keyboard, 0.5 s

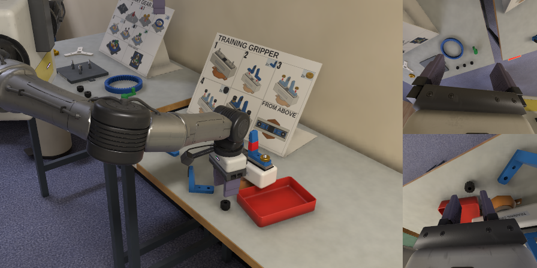R 72 671 937, 0 100 0, -43 0 90, 40. L -140 404 1626, 0 100 0, 6 0 -100, 94. Base. Camera 745, 1 49 87, 100 -2 0

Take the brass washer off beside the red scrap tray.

R> d39 r98 w25 e18
